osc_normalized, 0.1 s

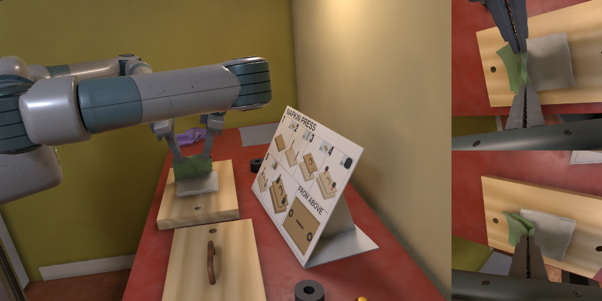R 569 31 133, -18 36 -92, -51 -83 -22, 3. L 491 77 134, 22 13 -97, -50 -83 -22, 3. Base. Camera 77 -953 565, 47 81 -36, 83 -54 -14

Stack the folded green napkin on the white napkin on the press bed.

[-0.014, -0.037, -0.018, 0.038, -0.025, -0.014, 0.93, -0.020, -0.036, -0.018, 0.045, -0.029, 0.001, 1.00, 0.000, 0.000, 0.000]
